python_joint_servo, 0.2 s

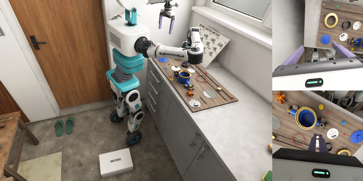R joints 114 69 -105 116 -80 93 -132, 397 -321 1036, 2 0 -100, 2 100 0, 12. L joints 117 13 -88 77 -65 103 -112, 450 29 1182, 0 0 -100, 0 -100 0, 128. Torso joints 399. Base. Camera -554 -992 1719, 42 61 -67, 83 -56 2
right.servo_j([1.992, 1.197, -1.825, 2.018, -1.389, 1.623, -2.311])
right.gripper.move(0.012)
left.servo_j([2.045, 0.225, -1.538, 1.344, -1.140, 1.799, -1.963])
left.gripper.move(0.128)
torso.move(0.399)
base.move(0.000, 0.000, 0.000)

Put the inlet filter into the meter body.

right.servo_j([1.988, 1.253, -1.809, 2.173, -1.377, 1.629, -2.206])
right.gripper.move(0.009)
left.servo_j([2.045, 0.224, -1.539, 1.344, -1.141, 1.799, -1.963])
